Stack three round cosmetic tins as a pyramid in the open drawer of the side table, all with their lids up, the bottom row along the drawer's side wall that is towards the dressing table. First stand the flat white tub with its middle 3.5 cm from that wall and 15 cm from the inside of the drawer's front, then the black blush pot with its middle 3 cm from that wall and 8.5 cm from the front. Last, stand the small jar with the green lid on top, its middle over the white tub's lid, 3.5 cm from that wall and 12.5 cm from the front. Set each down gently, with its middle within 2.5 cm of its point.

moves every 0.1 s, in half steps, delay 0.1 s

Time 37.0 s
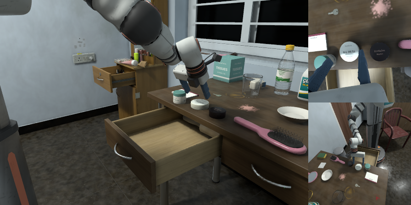C521 R547571446538586534567500426084e491502372

R496498501
hold
hold
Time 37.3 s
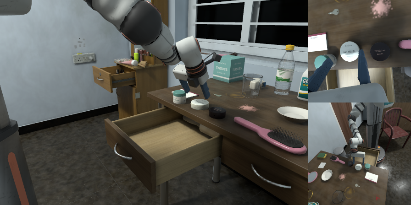C521 R546571446538586534567500426084e491502372

hold
R505514503
R510528509500502500500
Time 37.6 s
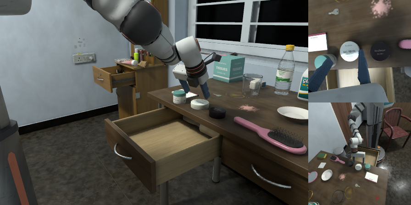C521 R546571446538586534567500426084e491502372

R507532512
R505532512
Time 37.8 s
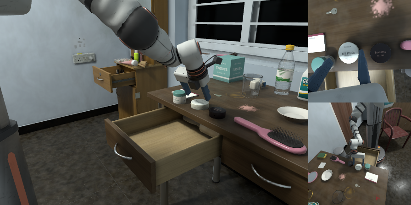C521 R548574447538586534566500425084e489506376

R506528510
R502524509
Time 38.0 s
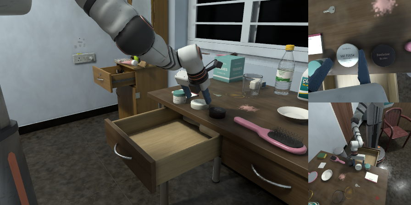C521 R549578448538586534566500425084e486510379

R497516505
R495508505
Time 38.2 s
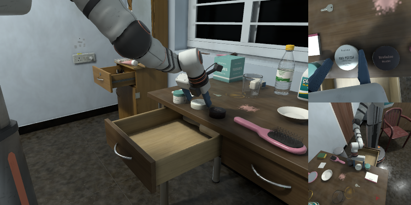C521 R549581449538586534566500425084e485512383

hold
hold
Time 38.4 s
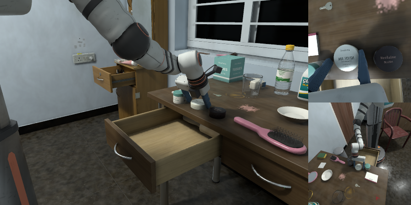C521 R549582450538586534566500425084e484512384

hold
R498500500500500500474
hold
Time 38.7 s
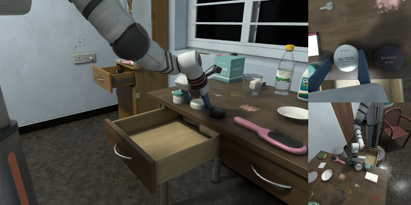C521 R549582450538586534566500425084e484512384

hold
hold
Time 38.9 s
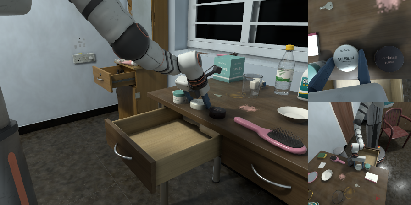C521 R549582450538586534566500425071e484513384

R498498500
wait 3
R498478500
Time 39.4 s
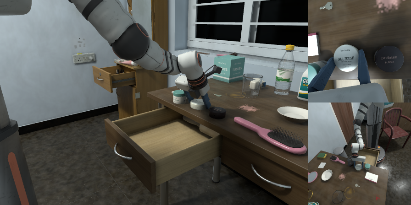C521 R549582450538586534566500425071e484513384

R498458500
R498456500
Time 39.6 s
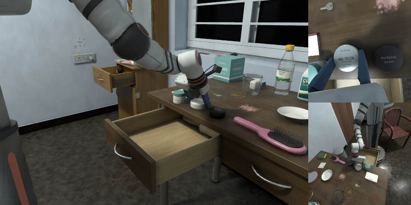C521 R549580450538586534566500425071e485512383

R498464500
R498478501
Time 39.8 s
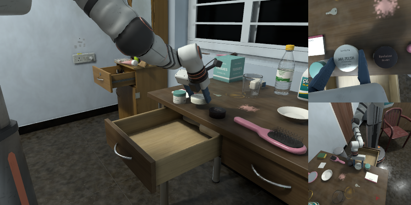C521 R549575450538586534566500425071e487509380

hold
R500498500
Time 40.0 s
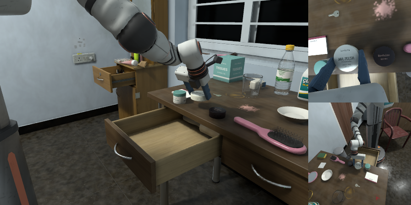C521 R548573450538586534566500425071e489507378

hold
hold
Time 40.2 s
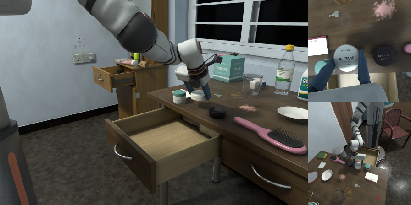C521 R549573450538586534566500425071e489507378

R490478500500498498500
R475460502500496498500
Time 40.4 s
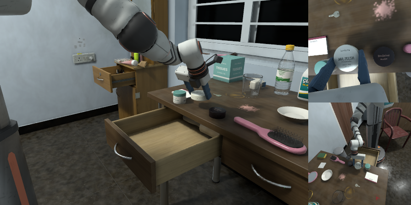C521 R549573450538586534566500425071e489507378

R440468501500490500500
R408484504500484502500
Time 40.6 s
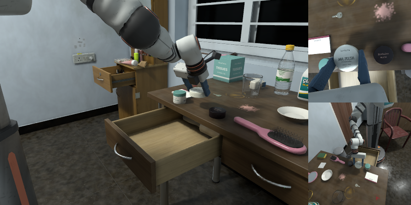C521 R546569450539585535567500426071e491504375

R394498504500480502500
R391510506500480502500
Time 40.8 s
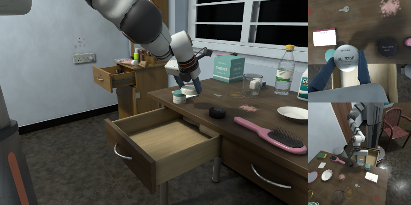C521 R537567450537585537572500430071e491501370

R400530506500482502500
R412552505500482502500
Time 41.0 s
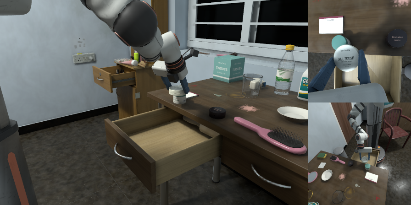C521 R525567451533586539577500436071e488504366

R435572506500484500500
R455588505500488500500
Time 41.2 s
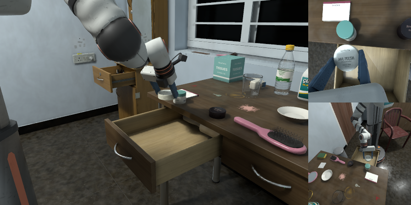C521 R515573451530586541581499441071e478512366

R468594504501490502500
R475594502501492502500
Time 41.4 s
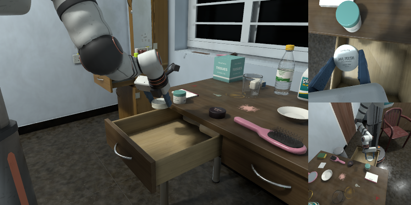C521 R510583452529586542584499445071e469519369

R479584501500494500500
R479572503500496500500
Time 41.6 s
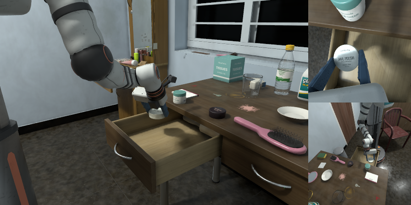C521 R508594452527586544585500448071e463522373

R485558502
R491546502
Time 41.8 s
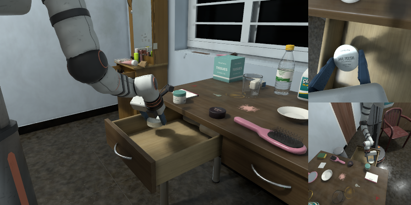C521 R505602453526586544586499449071e459524377

R494532500
R496520499
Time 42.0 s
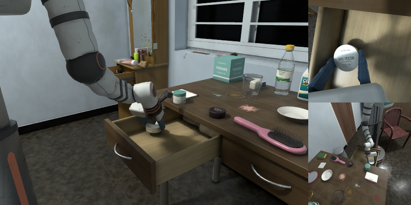C521 R504608453526586544586500449071e458525381

R498512500
R498508501
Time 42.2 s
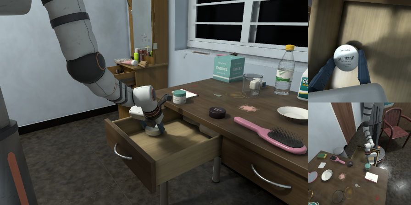C521 R504610453526586544586500449071e457526383

R498506500
hold
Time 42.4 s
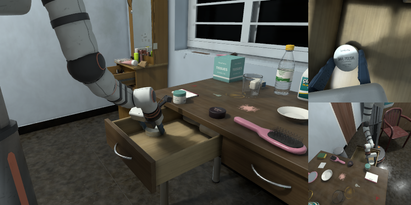C521 R504611453526586544586500449071e457526384

hold
hold
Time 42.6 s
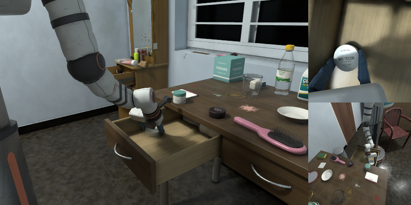C521 R504611453526586544586500449071e457526384

hold
R502500500
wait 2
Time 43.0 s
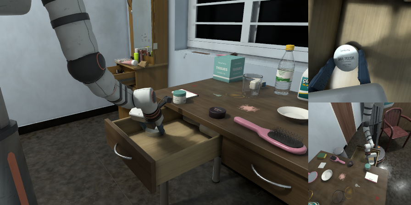C521 R504611453526586544586500449071e457526384

hold
R498500500500500500510
R498500500500500500505
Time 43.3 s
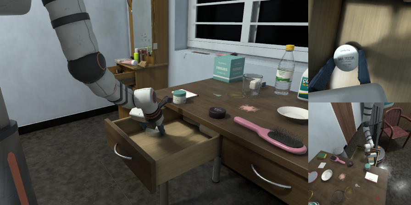C521 R504611453526586544586500449071e457526384

hold
hold
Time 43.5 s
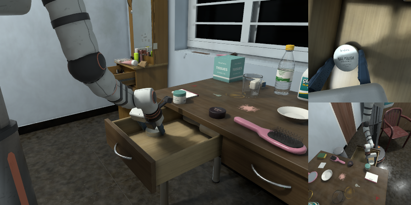C521 R504612453526586544586500449076e457526384

hold
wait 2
R502480500
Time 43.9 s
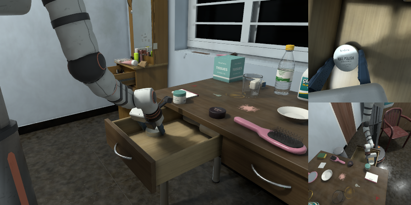C521 R504612453526586544586500449076e457526384

R502456499
R503434497
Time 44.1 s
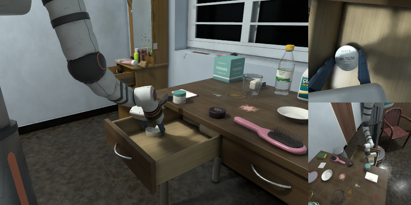C521 R505608453526586544586500449076e458525382

R510418494500502500497
R529416485500508500500
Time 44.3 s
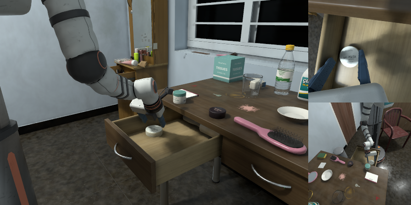C521 R505600452526586544586500449076e459524377

R550424473498514500500
R569442462498520501500
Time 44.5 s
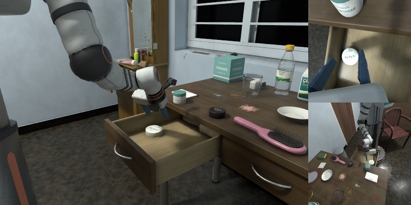C521 R509591450527586543584501446073e464521371

R583456455498524501500
R588462452498524500500
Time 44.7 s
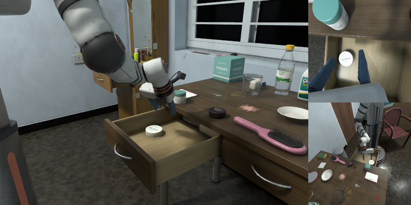C521 R518585445530587540579501439073e472516367

R588462452498524500500
R589462450498524500500
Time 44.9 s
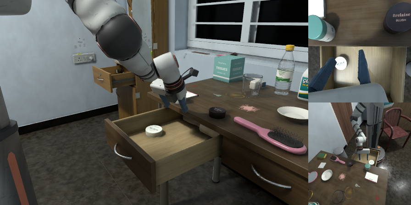C521 R528581440533587537573501432073e481508364

R589464450498524500500
R586464452498524500500
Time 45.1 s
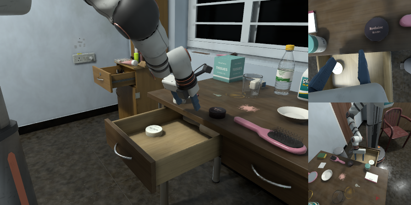C521 R538577434536587533567501426073e490499362

R582466455496522499500
R563472464496518499500
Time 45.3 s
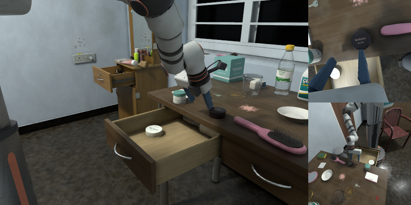C521 R548573429538588530560501420073e497489364

R541480475499512498500
R519488488e507486506
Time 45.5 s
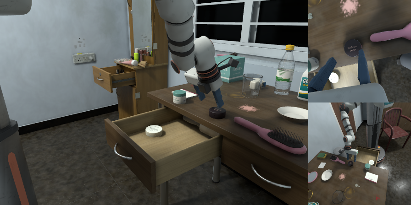C521 R554571425540588526555500416073e501481366

Re498500500
hold
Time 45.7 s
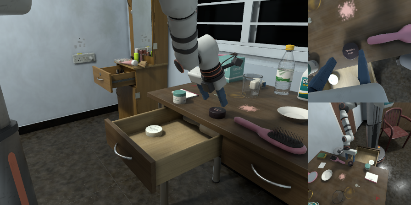C521 R556570425540588526554500416073e502479367

hold
hold
hold
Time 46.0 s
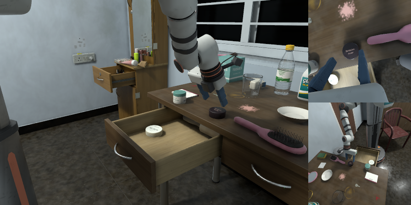C521 R556570425541588526554500416073e502479367

R496498499
R494496499
hold
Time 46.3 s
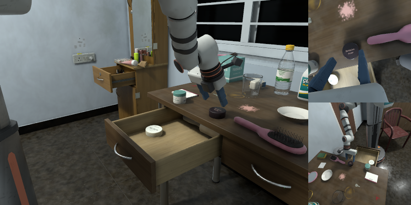C521 R556570424541588526554500416073e502479367

hold
hold
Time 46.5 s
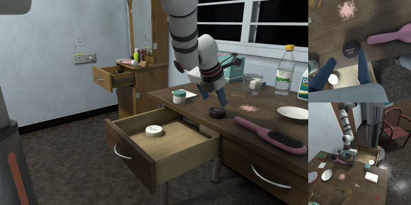C521 R555570424541588526554500416073e503478368

R508510502500502500500
R513526505
